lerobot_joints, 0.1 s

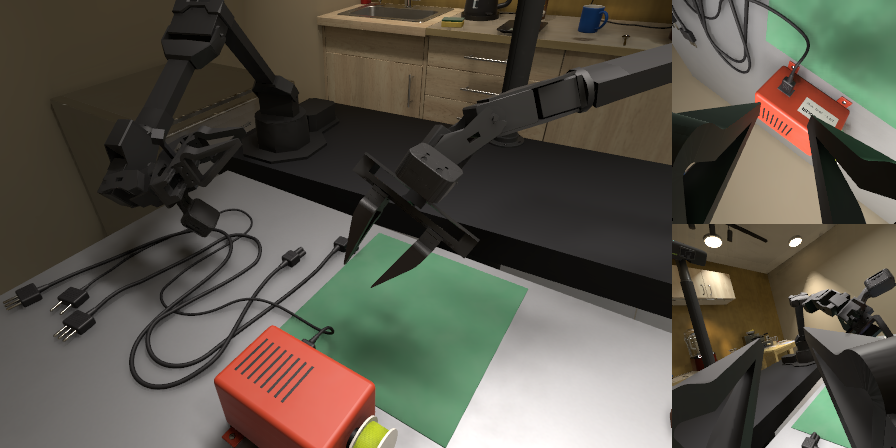R joints 10 41 83 98 119 63, 447 -220 1054, -47 80 38, 86 52 -1, 33. L joints 49 32 71 -24 36 69, 513 16 978, 62 -36 -70, 5 90 -42, 38. Camera 837 200 1304, -68 -46 -58, -54 84 -4
{"right_j1.pos": 10.2, "right_j2.pos": 41.4, "right_j3.pos": 82.9, "right_j4.pos": 98.5, "right_j5.pos": 118.7, "right_j6.pos": 62.8, "right_grip.pos": 51, "left_j1.pos": 49.3, "left_j2.pos": 31.6, "left_j3.pos": 70.8, "left_j4.pos": -23.6, "left_j5.pos": 35.7, "left_j6.pos": 69.1, "left_grip.pos": 58}

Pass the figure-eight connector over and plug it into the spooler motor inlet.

{"done": true}
